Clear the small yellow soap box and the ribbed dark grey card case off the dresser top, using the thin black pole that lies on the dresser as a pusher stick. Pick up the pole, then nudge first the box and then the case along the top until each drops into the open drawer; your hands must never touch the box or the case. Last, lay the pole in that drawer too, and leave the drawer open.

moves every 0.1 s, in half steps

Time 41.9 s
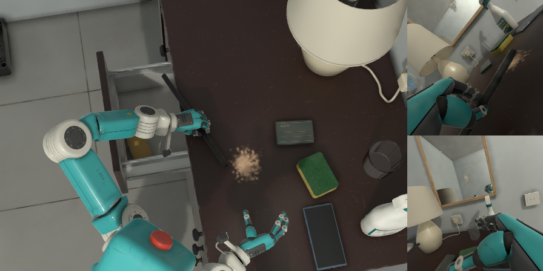C571 R537836325515528595597479490063t510492581i514569582m503570583r492570580l481569568e532852249 L507887386545589499414543474008t511480582i513461583m503464583r492466580l482457572e435837362

L509476486512520508500
L513478479508532506500
L517482475506542504500
L519488473502548502500
L519490473500550500500
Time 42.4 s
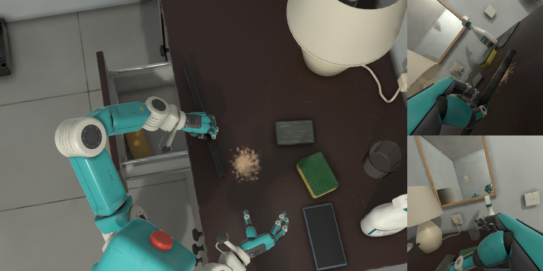C571 R538836324515528595597479490063t510492581i514569582m503570583r492570580l481569568e532852249 L511882381540591492409540505008t511480582i513461583m503464583r492466580l482457572e444829362

L519490473500550500500
L521490471500550500500
L521490471498550500500
L521490471500550500500
L521492473500550500500
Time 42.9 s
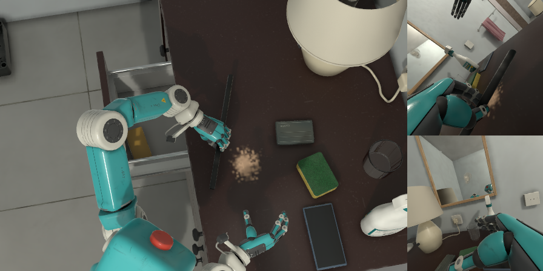C571 R538836325515528595597479490063t510492581i514569582m503570583r492570580l481569568e532852249 L517880374531592475420540546008t511480582i513461583m503464583r492467580l482457572e454831367

L519496471500550500500
L519498471500550500500
L521498471500550500500
L521500471500550500500
L519500471500550498500
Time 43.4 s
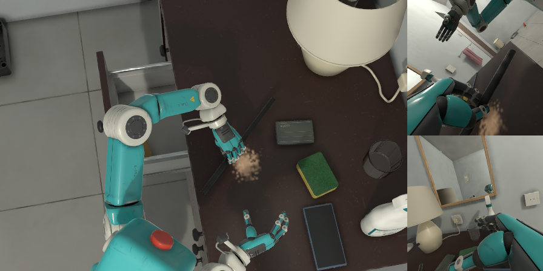C571 R538836325515528595597479490063t510492581i514569582m503570583r492570580l481569568e532852249 L523880367516592464449539577008t511480582i513461583m503464583r492467580l482457572e467837372

L519500471500550498500
L519500469502548500500
L519500469502546500500
L515500473500540500500
L511500480498530500500
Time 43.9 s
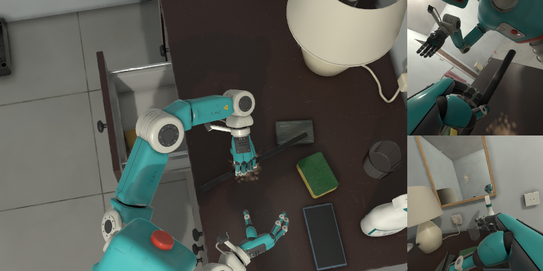C571 R538836324515528595597479490063t510492581i514569582m503570583r492570580l481569568e532852249 L528880360500592461486539591008t511480582i513461583m503464583r492467580l482457572e484840369

L504498488500516500500
L500498494
hold
hold
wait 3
L494496496
